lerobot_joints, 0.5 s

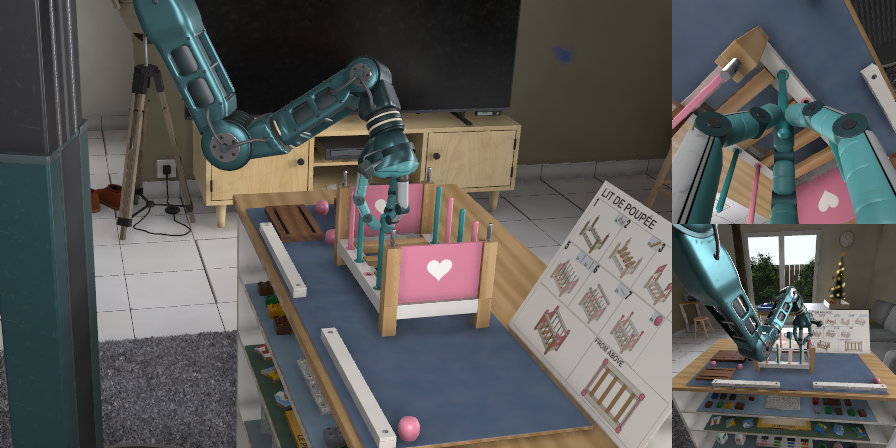R joints 7 19 107 -27 -96 -145, 492 -99 188, -2 1 -100, -61 79 2, 5, tips 0 -11 152, 9 5 152, -10 6 152. Torso joints 745. Base. Camera 466 -1671 795, -3 93 -36, 100 5 4
{"j1.pos": 6.8, "j2.pos": 19.2, "j3.pos": 107.2, "j4.pos": -27.2, "j5.pos": -96.4, "j6.pos": -145.3, "grip.pos": 3, "thumb_x.pos": 0.0, "thumb_y.pos": -10.8, "thumb_z.pos": 151.5, "index_x.pos": 8.9, "index_y.pos": 5.2, "index_z.pos": 151.6, "middle_x.pos": -9.7, "middle_y.pos": 5.6, "middle_z.pos": 151.8, "t1.pos": 744.9, "forward.pos": 0.0, "left.pos": 0.0, "turn_left.pos": 0.0}

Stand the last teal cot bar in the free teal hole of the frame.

{"j1.pos": 6.8, "j2.pos": 17.8, "j3.pos": 105.2, "j4.pos": -27.1, "j5.pos": -93.3, "j6.pos": -143.8, "grip.pos": 0, "thumb_x.pos": 0.0, "thumb_y.pos": -2.7, "thumb_z.pos": 147.3, "index_x.pos": -2.1, "index_y.pos": -1.3, "index_z.pos": 145.0, "middle_x.pos": 1.4, "middle_y.pos": -0.9, "middle_z.pos": 145.2, "t1.pos": 744.9, "forward.pos": 0.0, "left.pos": 0.0, "turn_left.pos": 0.0}
